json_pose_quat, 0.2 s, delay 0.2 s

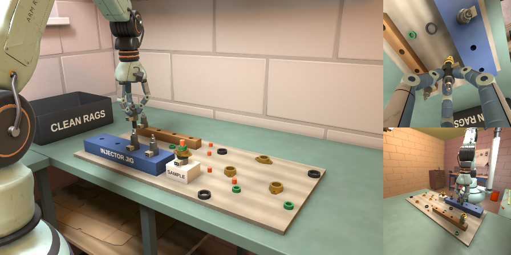R 377 290 140, 0 0 -100, -76 65 0, 16, tips 0 -14 147, 16 9 147, -13 8 146. Base. Camera -40 -561 398, 57 76 -33, 79 -61 -2
{"arm": {"position": [0.377, 0.290, 0.140], "rotation": [0.001, -0.418, 0.908, 0.000], "gripper": 0.016, "thumb": [0.000, -0.014, 0.147], "index": [0.016, 0.009, 0.147], "middle": [-0.013, 0.008, 0.146]}, "base": [0.000, 0.000, 0.000]}

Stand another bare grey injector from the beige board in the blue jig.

{"arm": {"position": [0.310, 0.272, 0.128], "rotation": [-0.002, -0.430, 0.903, 0.001], "gripper": 0.001, "thumb": [0.000, -0.009, 0.145], "index": [0.008, 0.004, 0.143], "middle": [-0.008, 0.005, 0.143]}}
